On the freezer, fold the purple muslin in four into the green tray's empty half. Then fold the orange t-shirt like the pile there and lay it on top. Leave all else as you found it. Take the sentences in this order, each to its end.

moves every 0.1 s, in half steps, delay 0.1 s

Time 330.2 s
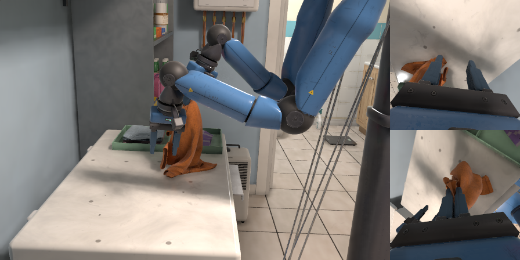C517 R494573560460591502572531562007e579565580 L479598516487597521402490486052e562561487

hold
hold
hold
hold
hold
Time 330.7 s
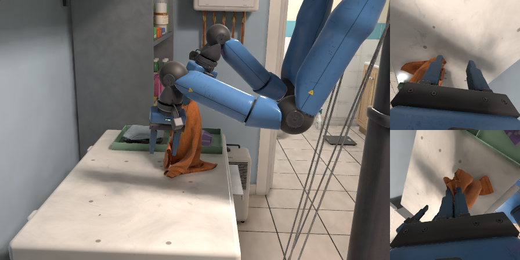C517 R494573560460592502572531562007e579565580 L479598516487597521402490486052e562561487

hold
hold
hold
hold
hold
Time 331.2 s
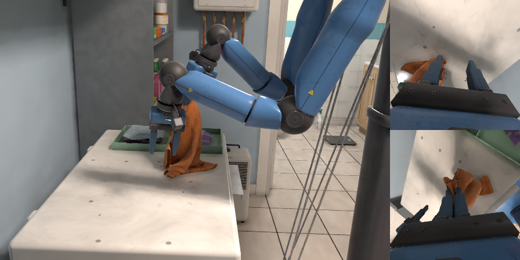C517 R494573560460592502572531562007e579565580 L479598516487597521402490486052e562561487

hold
hold
hold
hold
hold
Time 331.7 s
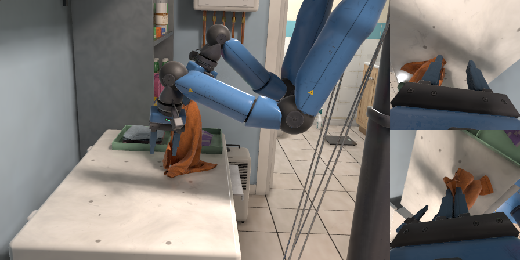C517 R494573560460592502572531562007e579565580 L479598516487597521402490486052e562561487

hold
hold
hold
hold
hold
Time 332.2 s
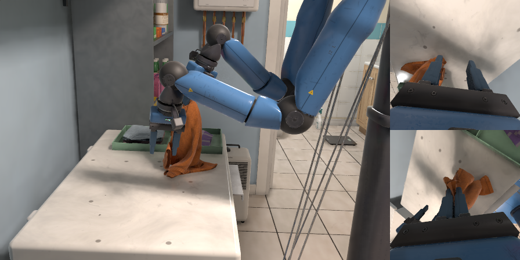C517 R494573560460592502572531562007e579565580 L479598516487597521402490486052e562561487

hold
R497482492495504506500 L510494477504492501500
R493464483491508511500 L519488453510486501500
R491456479488508514500 L524488444511482499500
R491458479488508514500 L524488444511482499500
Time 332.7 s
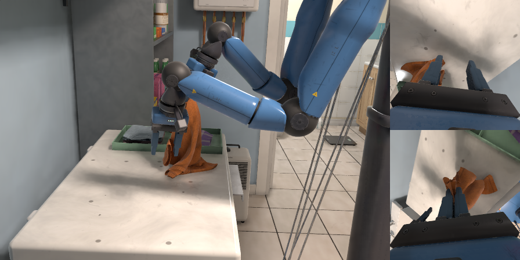C517 R493568558455589499573537558007e578565580 L481597509485596525403490479052e567563483

R491458479488508514500 L523488446513482501500
R490458481490508512500 L523488446514482499500
R489458482490508512500 L523490446513482498500
R489458482488510514500 L522488447511482499500
R492458482488510514500 L523488446511482499500
